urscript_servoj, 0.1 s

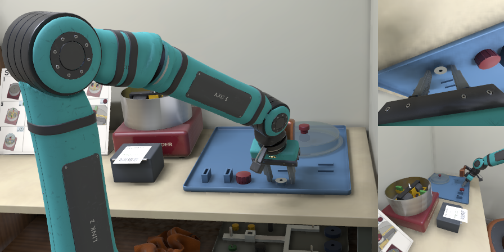R joints 57 -4 126 16 36 -35, 406 -467 780, 34 -23 -91, 55 83 -1, 48. Camera -726 -94 1369, 93 -13 -34, -17 -98 -11
servoj([0.9963, -0.0716, 2.1984, 0.2751, 0.6350, -0.6023])
rq_move(144)

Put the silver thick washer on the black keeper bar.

servoj([0.9965, -0.0706, 2.1980, 0.2745, 0.6358, -0.6020])
rq_move(237)
